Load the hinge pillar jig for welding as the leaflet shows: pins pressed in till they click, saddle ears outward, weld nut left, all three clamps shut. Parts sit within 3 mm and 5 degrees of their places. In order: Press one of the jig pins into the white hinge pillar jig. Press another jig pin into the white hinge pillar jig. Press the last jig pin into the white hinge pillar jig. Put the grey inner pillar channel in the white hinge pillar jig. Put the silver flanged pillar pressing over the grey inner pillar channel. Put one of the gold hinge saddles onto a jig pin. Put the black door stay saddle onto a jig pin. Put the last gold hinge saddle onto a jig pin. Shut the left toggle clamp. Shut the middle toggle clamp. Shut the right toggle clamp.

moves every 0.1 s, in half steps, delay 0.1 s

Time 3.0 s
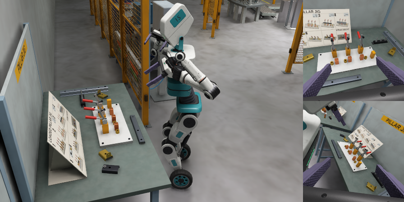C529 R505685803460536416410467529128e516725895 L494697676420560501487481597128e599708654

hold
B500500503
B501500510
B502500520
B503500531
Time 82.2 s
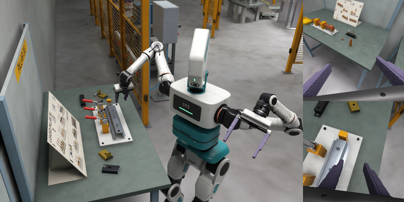C529 R450751702481589541591500542057e512660718 L595697496443560444422481560128e687708557

R501500502 B494501433
L500500500 B494501435
B495500440
B496500450
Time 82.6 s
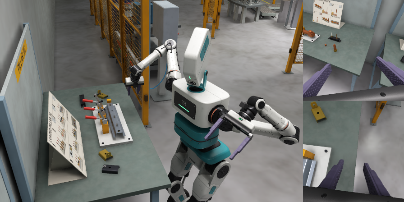C529 R471751728489589544597500523057e536660731 L572697497433560456436481574128e675707538

B497500464
R499498498 L502500499 B498500480
R498498497
L502500499
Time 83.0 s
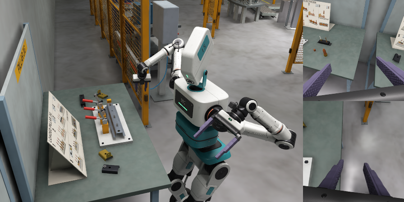C529 R483750739494589545599500514057e550660736 L562697499429560463443481580128e665707529

hold
hold
hold
R476506511500494500500
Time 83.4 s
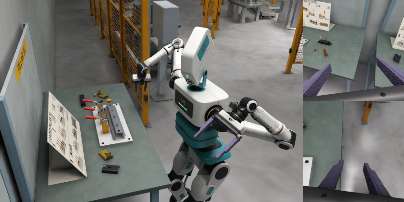C529 R482750738494589545599500514057e549660736 L562697499429560463443481580128e666708529

R450510521502486499505
R428516531503480501500
R414516539503476501508
R409518541503476501500
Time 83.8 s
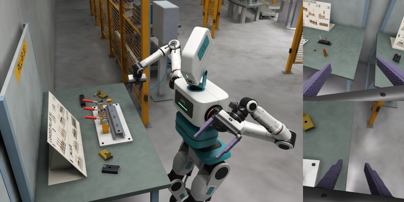C529 R470753743489589545597500525065e544663738 L562697499429560463443481580128e666708529

R409518541502476503500
R409518541502474503500
R406516541504474503505
R406516541504476503500
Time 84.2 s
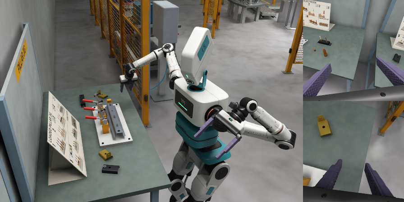C529 R450757752480588543590499543070e533671741 L562697499429560463443481580128e666708529

R408516540502476503503
R408516540502474503500
R406516541504474503503
R406516541504474503500
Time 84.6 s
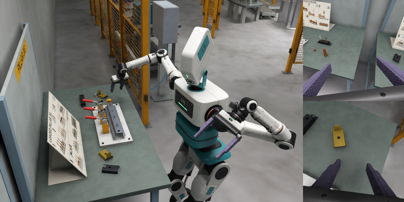C529 R430761761472587540581499559076e523682743 L562697499429560463443481580128e666708529

R406514541503474505503
R404514542503474505500
R409514541503476505500
R429516533502482503500
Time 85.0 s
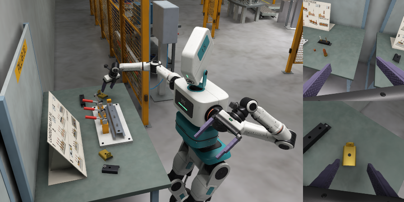C529 R410764769464587534568500573079e511703741 L562697499429560463443481580128e666708529

R447510520504488503500
R469502510504492503500
hold
hold
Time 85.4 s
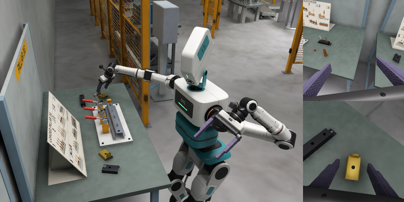C529 R400767773460586531562500579079e500716733 L562697499429560463443481580128e666708529

hold
hold
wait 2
R497498499
hold
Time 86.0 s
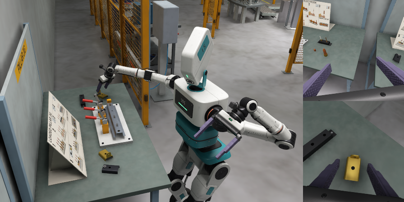C529 R400766773459586532562500579079e500716733 L562697499429560463443481580128e666708529

hold
hold
R504524503
R505546504500502500500
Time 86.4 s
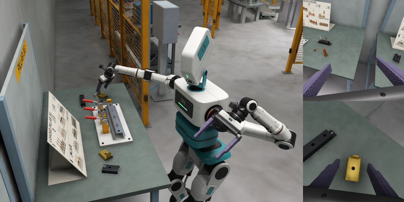C529 R400767773459586532562500579079e500717733 L562697499429560463443481580128e666708529

R502550503
R500546500
R500540500
R501532502
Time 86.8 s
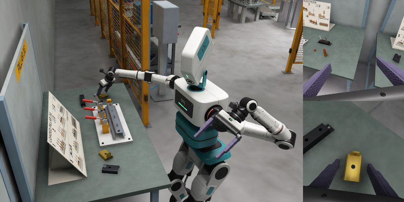C529 R400776773460586532563500578079e500719733 L562697499429560463443481580128e666708529

R500518500
hold
hold
hold
